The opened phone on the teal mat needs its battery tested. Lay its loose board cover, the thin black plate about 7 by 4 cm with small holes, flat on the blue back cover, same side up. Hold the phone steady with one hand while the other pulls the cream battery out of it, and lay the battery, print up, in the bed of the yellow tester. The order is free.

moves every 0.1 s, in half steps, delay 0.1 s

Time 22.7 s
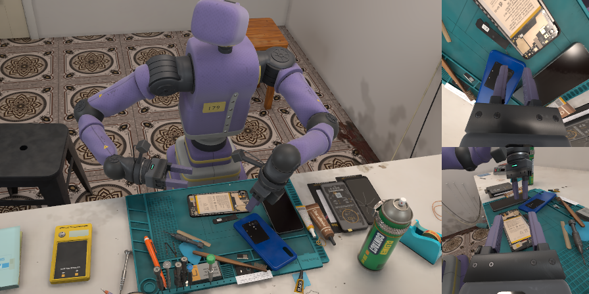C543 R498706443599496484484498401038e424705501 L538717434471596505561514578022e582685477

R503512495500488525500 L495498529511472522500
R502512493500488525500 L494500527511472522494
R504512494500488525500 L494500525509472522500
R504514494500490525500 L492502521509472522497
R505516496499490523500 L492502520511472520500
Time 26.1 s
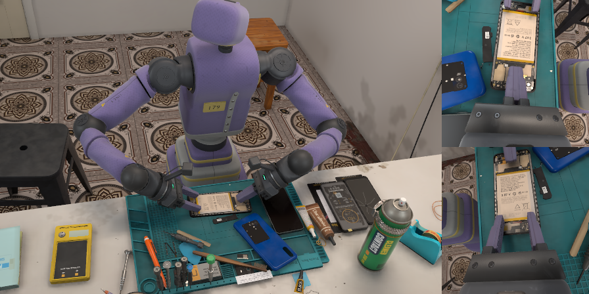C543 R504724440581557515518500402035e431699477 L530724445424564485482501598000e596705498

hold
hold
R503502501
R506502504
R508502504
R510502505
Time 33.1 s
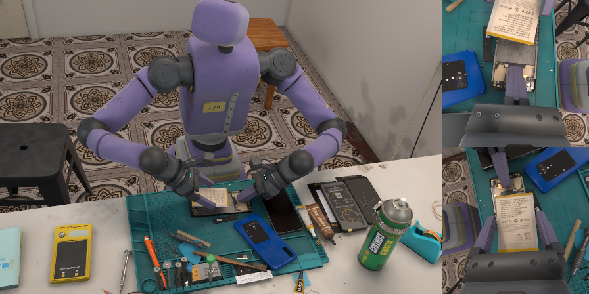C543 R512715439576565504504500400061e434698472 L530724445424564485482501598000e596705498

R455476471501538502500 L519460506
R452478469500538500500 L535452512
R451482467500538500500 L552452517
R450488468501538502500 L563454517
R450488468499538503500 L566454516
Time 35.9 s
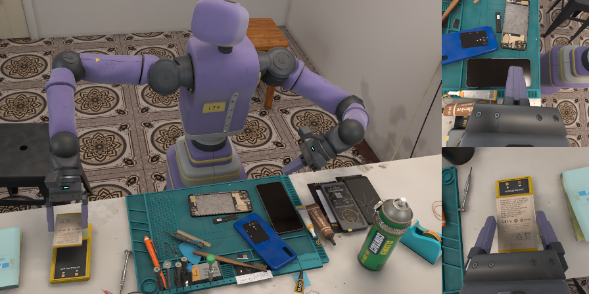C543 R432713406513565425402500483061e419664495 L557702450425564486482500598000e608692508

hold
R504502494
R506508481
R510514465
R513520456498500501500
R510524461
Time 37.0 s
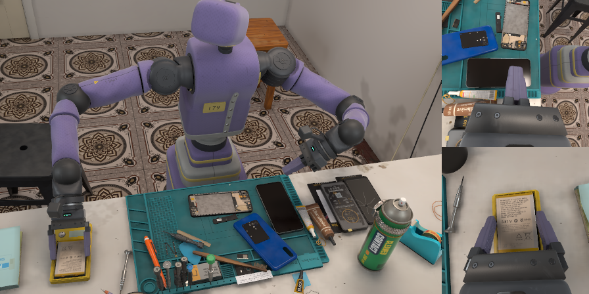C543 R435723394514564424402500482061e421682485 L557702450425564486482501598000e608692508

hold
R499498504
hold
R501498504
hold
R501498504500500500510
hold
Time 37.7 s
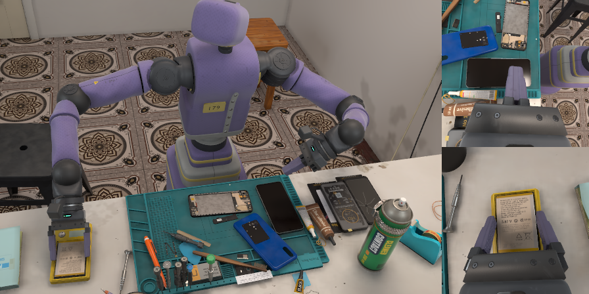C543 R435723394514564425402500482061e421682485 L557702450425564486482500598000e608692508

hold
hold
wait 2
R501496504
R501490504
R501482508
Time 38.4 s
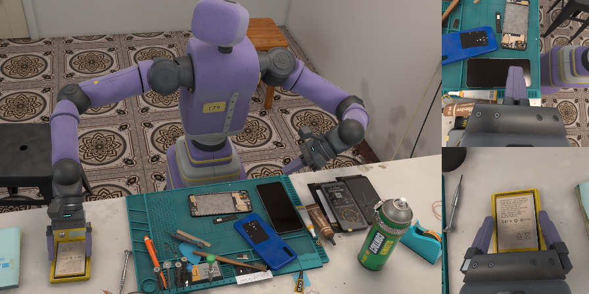C543 R435723394514564425402500482068e421682485 L557702450425564486482500598000e608692508

R499468515
R497456522
R495444531
R493438538
R493436542e493448536
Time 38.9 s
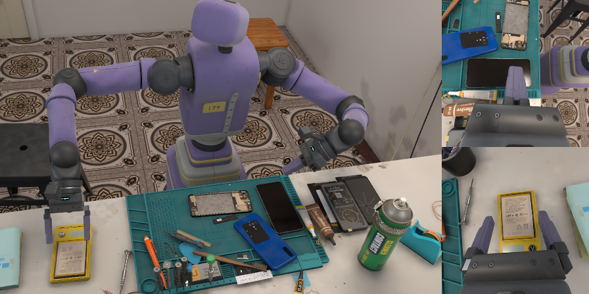C543 R434712399513564425402500482068e419673489 L557702450425564486482500598000e608692508

R493438542
R495452535
R497468524
R499482511
hold
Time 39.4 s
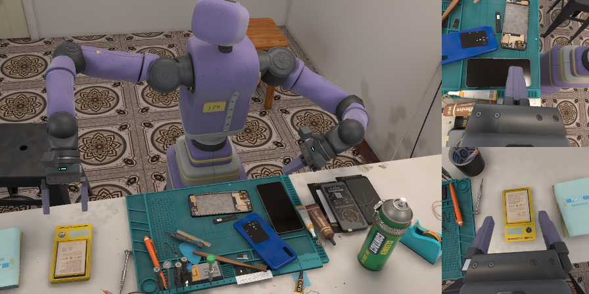C543 R433699407513564425402500483068e418660498 L557702450425564486482500598000e608692508

R501498504
hold
hold
hold
hold
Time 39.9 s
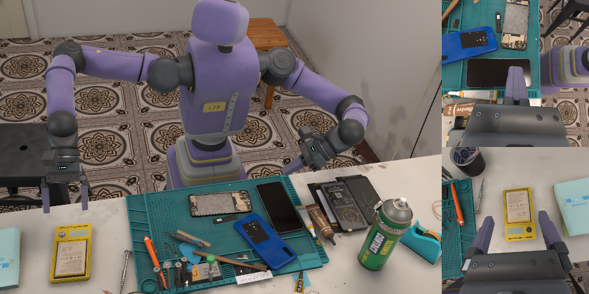C543 R433699407514564425402500482068e418660499 L557702450425564486482500598000e608692508

hold
hold
hold
hold
hold
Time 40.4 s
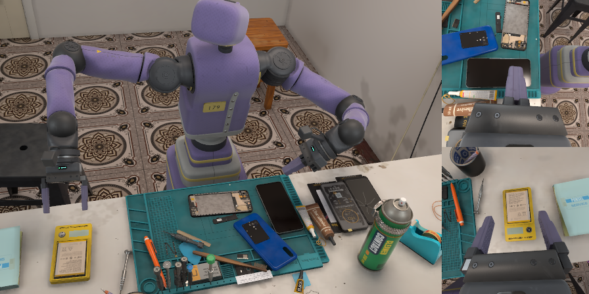C543 R433699407514564425402500482068e418660499 L557702450425564486482500598000e608692508

done
